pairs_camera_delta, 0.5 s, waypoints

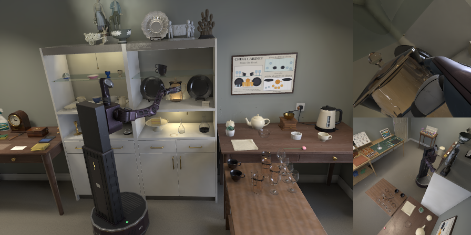R -13 -306 2457, 28 -35 89, 95 -4 -32, 81, tips 13 -11 102, 17 98 98, 3 95 103, -11 95 100, -24 97 79. Base. Camera 1790, -6 -94 -35

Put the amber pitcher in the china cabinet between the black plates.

position x=+0 y=+4 z=+1 rotation rx=+0.1 ry=+0.0 rz=-0.2 grip=-1 thumb thumb_x=+2 thumb_y=+34 thumb_z=+2 index index_x=+3 index_y=-11 index_z=+4 middle middle_x=+3 middle_y=-13 middle_z=+2 ring ring_x=+0 ring_y=-10 ring_z=+3 little little_x=+0 little_y=-4 little_z=+3 | base forward=+0 left=+0 turn_left=+0.0
